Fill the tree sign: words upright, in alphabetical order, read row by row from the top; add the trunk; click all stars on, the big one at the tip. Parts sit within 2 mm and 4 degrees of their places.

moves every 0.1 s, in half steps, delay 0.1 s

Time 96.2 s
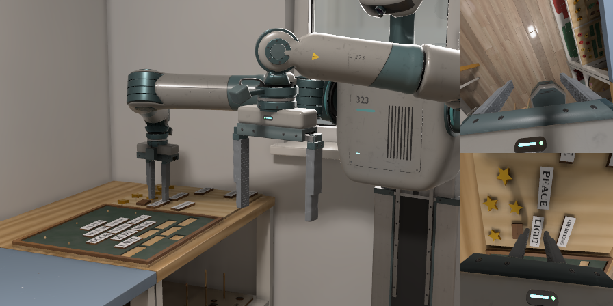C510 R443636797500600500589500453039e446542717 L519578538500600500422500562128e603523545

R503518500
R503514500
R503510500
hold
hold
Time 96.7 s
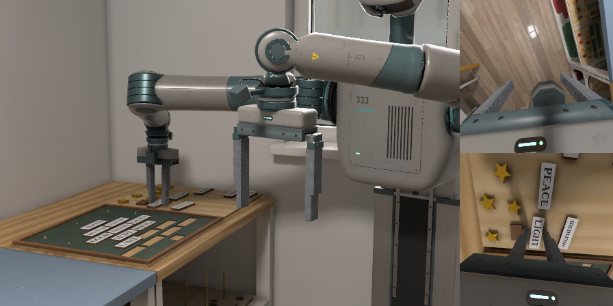C510 R443639797500600500589500454039e446543717 L519578538500600500422500562128e603523545

hold
hold
R503498500500500500485
hold
hold
hold
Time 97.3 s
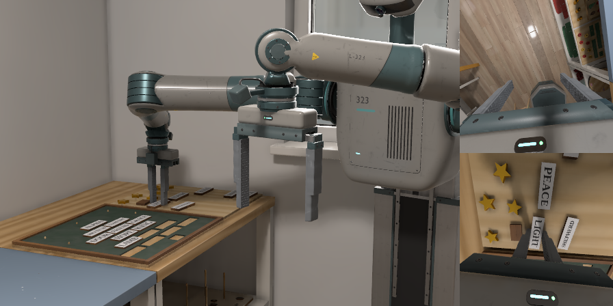C510 R443640797500600500589500454029e446543717 L519578538500600500422500562128e603523545

R502494501
R502484501500500500493
R502474494500492500500
R504468481500478500500
R503468461500454500500
R504470436500428500500e504474436
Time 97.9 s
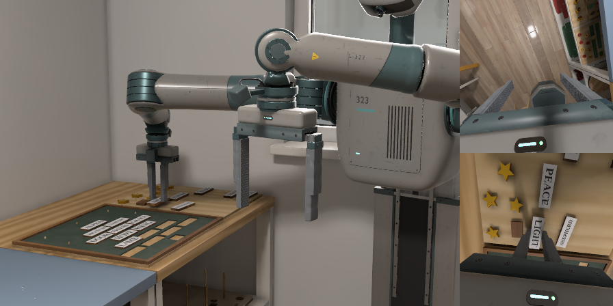C510 R443636795500600500591500459029e446542716 L519578539500600500422500562128e603523545

R503476416500402500500
R504482397500382500500
R504488387500368500500
R505492383500362500500
R506496381501360498500
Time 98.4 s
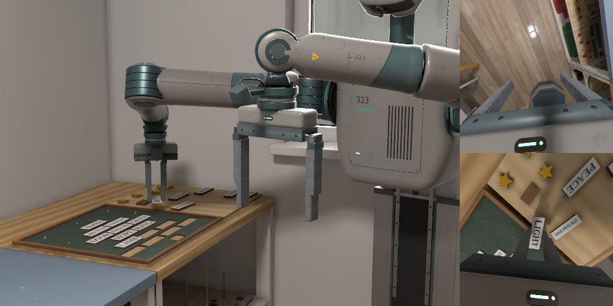C510 R443633778499600500596501529029e447537700 L519578538500600500422500562128e603523545

R506498381501360498500
R506498381500360497500
R504498380498360499500
R504498380498358499500
R504498380498358499500e551488391
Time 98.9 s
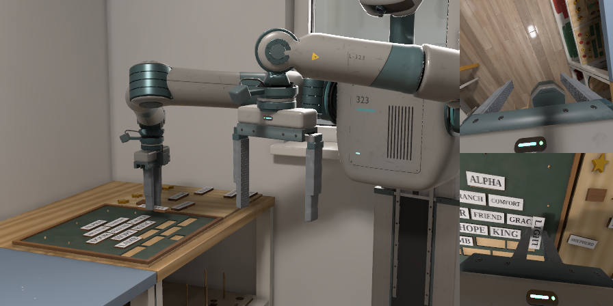C510 R443633754500600500533500594029e453535678 L519578538500600500422500562128e603523545

R506498381500358500500
R504500380500360500500
R505504386500366500500
R505508393498376499500
R505512410498392499500
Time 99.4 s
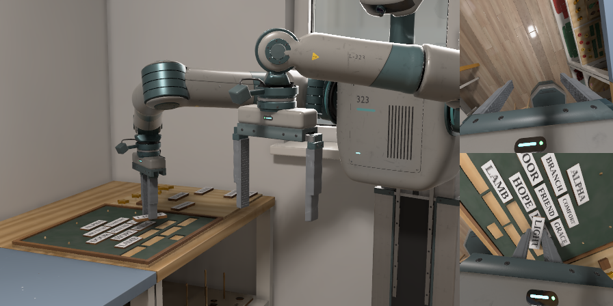C510 R443633729500600501436499577029e466534654 L519578538500600500422500562128e603523545

R505516427498412499500
R503516448499436502500
R503514465499458502500
R502508480499476502500
hold
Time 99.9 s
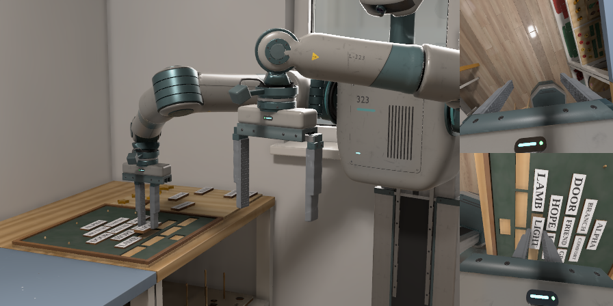C510 R443636719500600500410500543029e471536647 L519578538500600500422500562128e603523545

hold
R503498500
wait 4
R503502500501500498500
R503506500
R503512500
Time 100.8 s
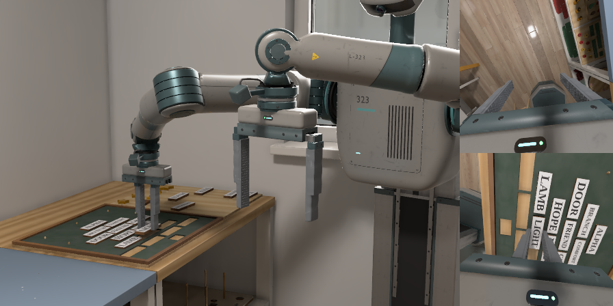C510 R443637718500600500409500540029e472536646 L519578538500600500422500562128e603523545

R502512501
R502512501502500501500e501508498
R503510502
hold
R504502501
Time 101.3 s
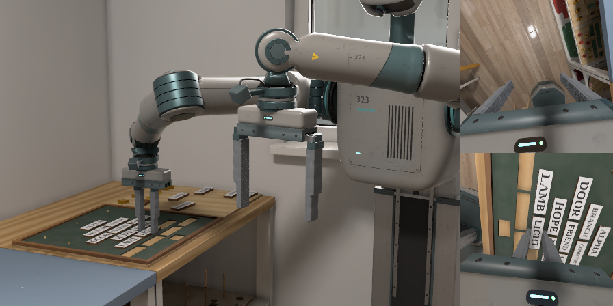C510 R443640718500600501409500540029e472538646 L519578538500600500422500562128e603523545

hold
hold
hold
R504500501500498500510
R504500501500498500504
R502492501
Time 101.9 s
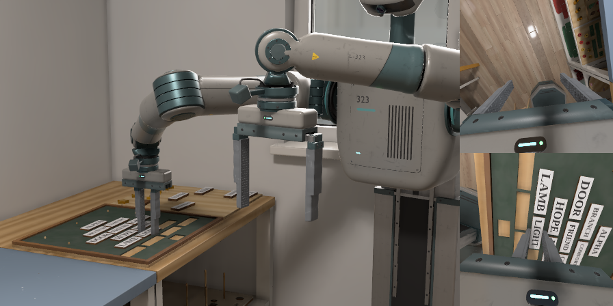C510 R444640718500600501409500540039e472538646 L519578538500600500422500562128e603523545

R502478501
R503468510500508500500
R504464525500522500500
R507468552500546500500
R511472584500572500500
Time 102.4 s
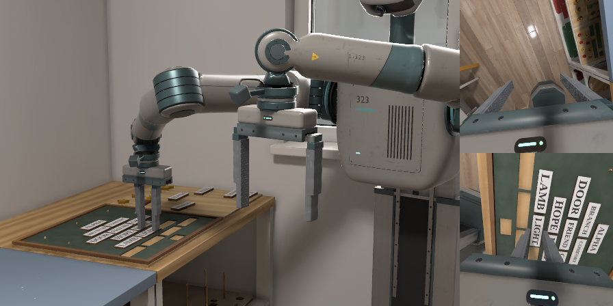C510 R444637719500600501410500543033e472536646 L519578538500600500422500562128e603523545

R516480612500598500500
R519484636500616500500
R519490649500628503500e427498623
R522494656502634501500
R522496658502638501500
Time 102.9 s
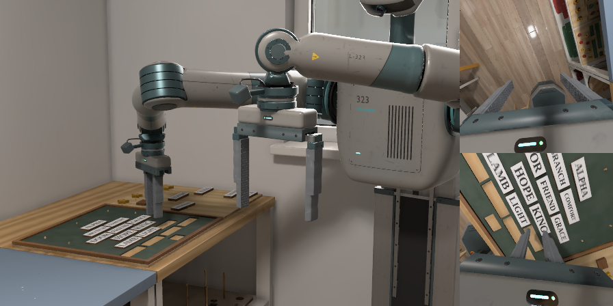C510 R446633740501600500452500588033e461534663 L519578538500600500422500562128e603523545

R522496658500638500500
R522496658502638501500
R522496658502638501500
R523498657502638501500
R524498659502638501500
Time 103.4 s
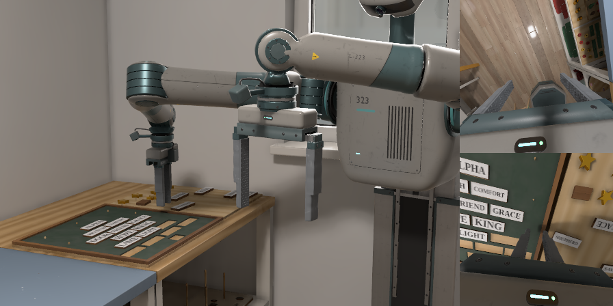C510 R451633773501600500551499586033e448536697 L519578539500600500422500562128e603523545

R522498658502638501500
R522500658502638501500
R523502651500634503500
R521506640500624503500
R517508620502606501500
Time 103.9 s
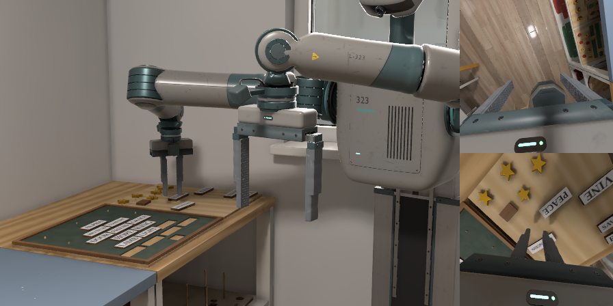C510 R455633804501600500599499512033e447541727 L519578539500600500422500562128e603523545

R515510596502586501500
R512510570502562501500
R509508546502542501500
R505504528502524501500
hold
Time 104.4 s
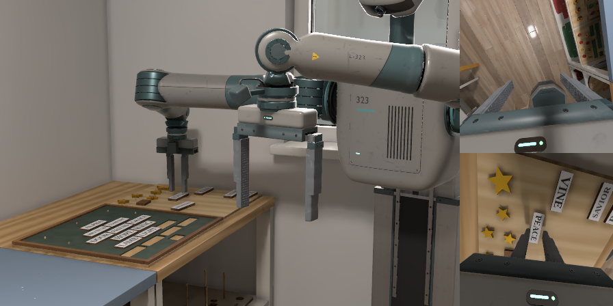C510 R457635820501600500593499464033e449543739 L519578538500600500422500562128e603523545

hold
hold
hold
hold
R503506500499500502509
R503512500
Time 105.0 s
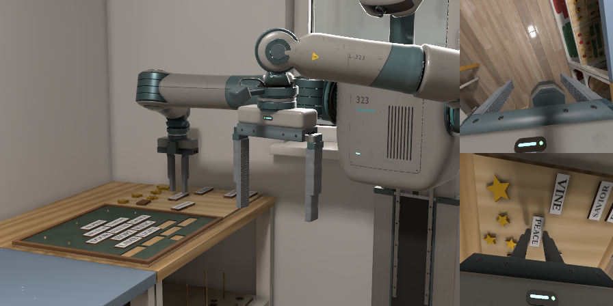C510 R457636821500600500591500459033e449544741 L519578538500600500422500562128e603523545

R503518500
R500520500
R502516501
R503512500
hold
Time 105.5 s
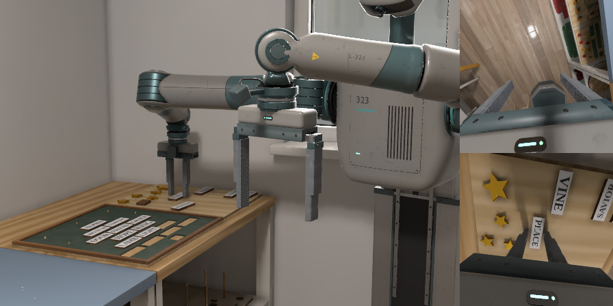C510 R457639821500600500591500459042e449544742 L519578538500600500422500562128e603523545

hold
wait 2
R502498501502500501482
hold
hold
R503498500500500500500
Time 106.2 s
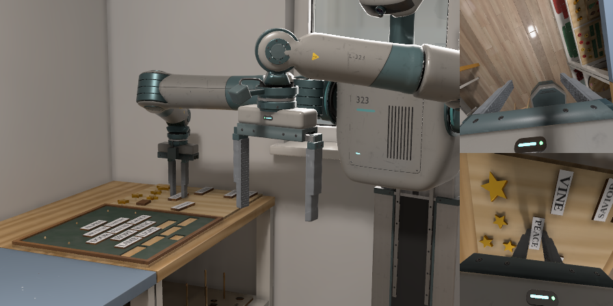C510 R457640821500600500591500459029e449544742 L519578538500600500422500562128e603523545

R503492500
R503482500500500500493
R502474494500492500500
R501468481500478500500
R500466458500454500500
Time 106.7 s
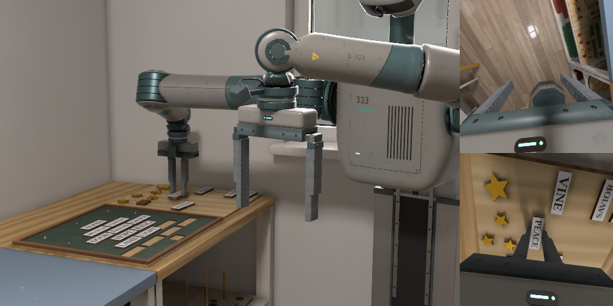C510 R457637820500600500593501462029e449544740 L519578539500600500422500562128e603523545

R499470436500428500500
R500476414500404500500
R499482394498384499500e489472399
R499488384498372499500e491474388
R500492380500366497500
